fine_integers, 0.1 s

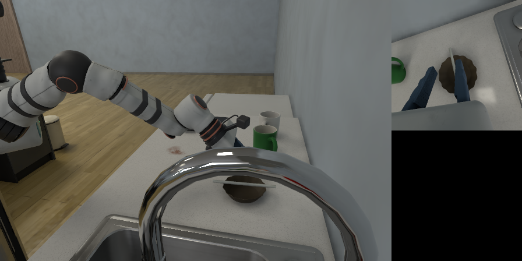R 578 -500 94, 50 -47 -73, -69 -73 0, 48. Camera 186 -935 455, 45 80 -40, 86 -50 -4
57804,-49953,9412,25015,-9929,9935,4829

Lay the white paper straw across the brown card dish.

56098,-49278,13229,25015,-9930,9898,6299
